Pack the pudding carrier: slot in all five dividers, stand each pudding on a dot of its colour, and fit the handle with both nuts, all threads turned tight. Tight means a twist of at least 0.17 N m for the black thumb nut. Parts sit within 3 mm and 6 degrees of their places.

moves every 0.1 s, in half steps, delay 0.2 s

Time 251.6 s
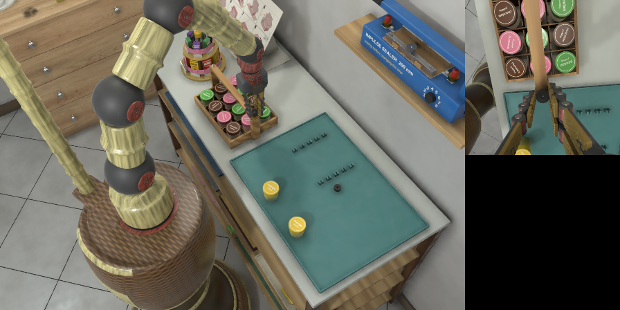C555 R495803513500600499593501538022e454653460

R501496499500608500510
R501496499500568500509
R501496499501526499500
hold
hold
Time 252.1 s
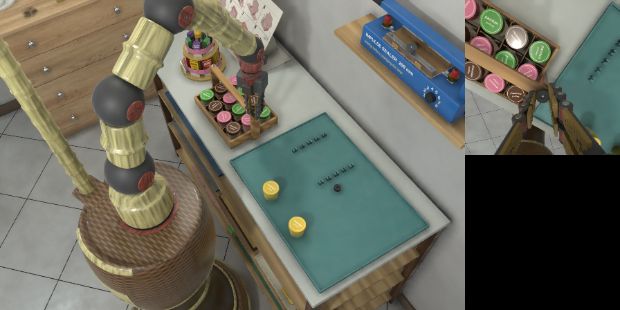C555 R495803513499600499591500458022e454653460

hold
hold
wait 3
R497496497
hold
hold
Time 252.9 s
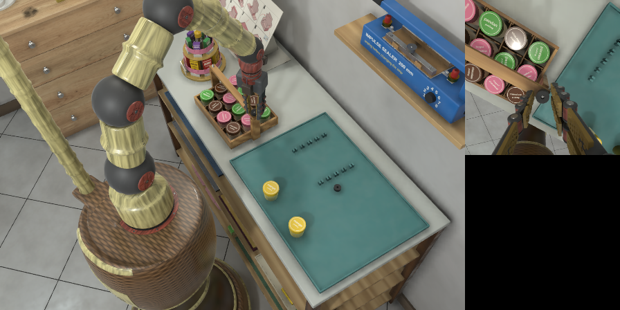C555 R495803514500600500591500457031e454653459

hold
R500498497500454500500
R500498497500408500500
R500498497500386500500
R500496497500384500500
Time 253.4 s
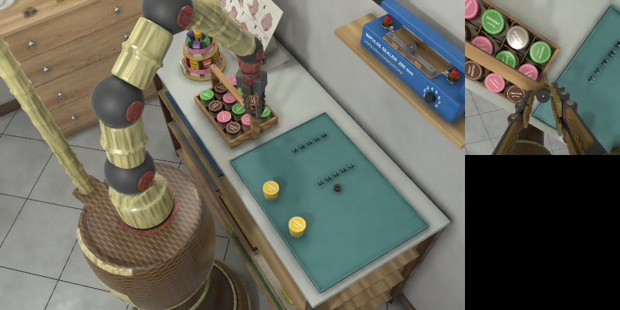C555 R494803513500600500595500468031e454653459

R500496497500384500500
R500496497500386500500
R500496497499386499500
R500496497499384499500
R500498497500384500500
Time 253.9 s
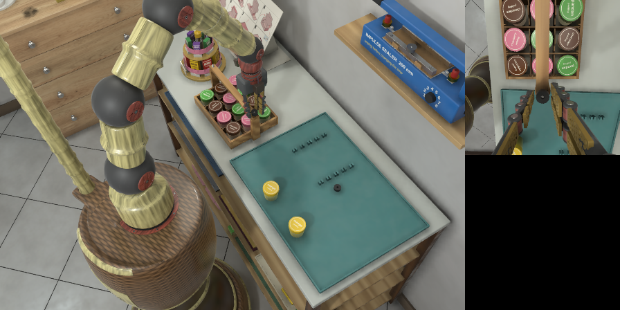C555 R494803513500600500576500565031e454653459

R502498496500384500500
R502498496500384500500
R500496497500384500500
R500496497500386500500
R500496497500386500500
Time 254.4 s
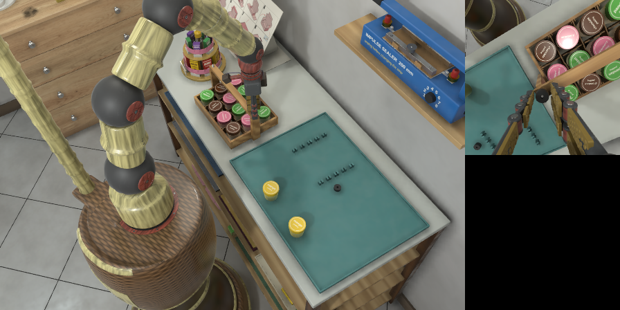C555 R495803513500600500481500598031e454653459

R500496497499384499500
R499496499499384499500
R499498499500384500500
R500498497500384500500
R502496496500384500500
